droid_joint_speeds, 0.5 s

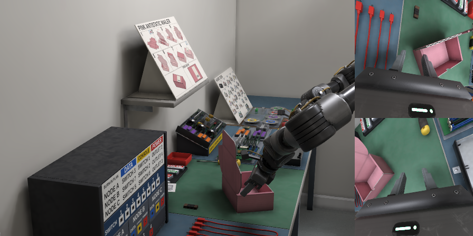R joints 47 41 -80 103 -28 -45 115, 551 -181 120, 56 25 -79, 4 -96 -28, 43. L joints 54 52 -95 107 -17 -41 119, 530 267 120, 58 -20 -79, 4 -96 28, 42. Torso joints 927. Base. Camera 47 1805 814, 42 -87 -27, -90 -43 -1

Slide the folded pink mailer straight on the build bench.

[0.00, 0.00, 0.00, -0.01, 0.00, 0.00, 0.00, 0.61, 0.00, 0.00, 0.00, 0.00, 0.00, 0.00, 0.00, 0.62, 0.000, 0.011, 0.000, 0.003]
